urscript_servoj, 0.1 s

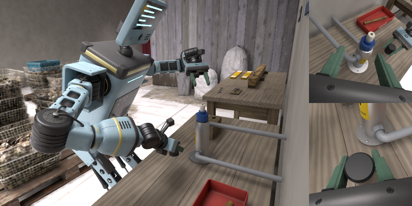R joints 105 73 -101 126 -80 23 -37, 434 -179 103, 27 75 -61, 95 -32 2, 41. L joints 114 48 -66 123 -97 55 16, 498 55 336, 39 -72 -57, -88 -47 0, 55. Torso joints 360. Base. Camera 659 -931 566, -37 88 -31, 93 37 -5
servoj([1.8369, 1.2670, -1.7644, 2.1910, -1.3979, 0.4008, -0.6477]) # right
rq_move(160) # right
servoj([1.9829, 0.8322, -1.1516, 2.1490, -1.6931, 0.9548, 0.2733]) # left
rq_move(126) # left
set_torso([0.360])
set_base([0.000, 0.000, 0.0000])

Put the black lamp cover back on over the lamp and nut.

servoj([1.9608, 1.2678, -1.7344, 2.2593, -1.4931, 0.4669, -0.3925]) # right
rq_move(183) # right
servoj([1.9825, 0.9065, -1.1173, 2.1335, -1.5884, 0.9614, 0.1710]) # left
set_base([0.000, 0.000, -0.0001])
